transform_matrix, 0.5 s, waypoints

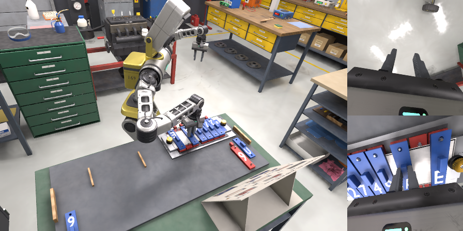R 310 -280 65, 0 0 -100, -79 -61 0, 13. L 275 399 184, 0 0 -100, -100 10 0, 40. Base. Camera 307 -1119 860, -9 77 -63, 98 17 7
right matrix: 0.610 -0.793 0.001 0.310 -0.793 -0.610 -0.002 -0.280 0.002 0.000 -1.000 0.065; gripper: 0.013
left matrix: -0.098 -0.995 -0.001 0.275 -0.995 0.098 -0.002 0.399 0.002 0.001 -1.000 0.184; gripper: 0.040
base: 0.000 0.000 0.000

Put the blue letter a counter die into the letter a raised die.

right gripper: 0.023
